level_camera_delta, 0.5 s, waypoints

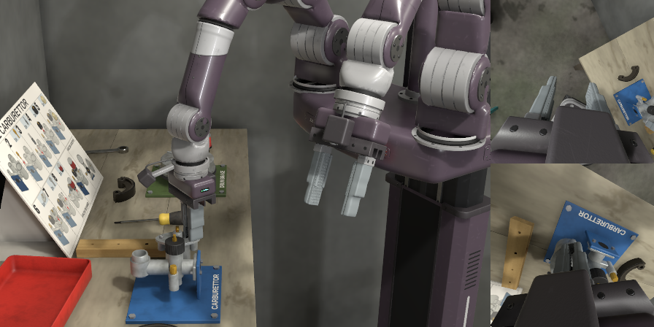R -99 658 1231, 1 100 0, 57 0 -82, 8. L 120 430 894, -26 91 -33, -79 0 61, 49. Base. Camera 1583, 0 39 92, 100 0 0

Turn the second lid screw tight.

R500500500500558500492 L500500500 B500500500
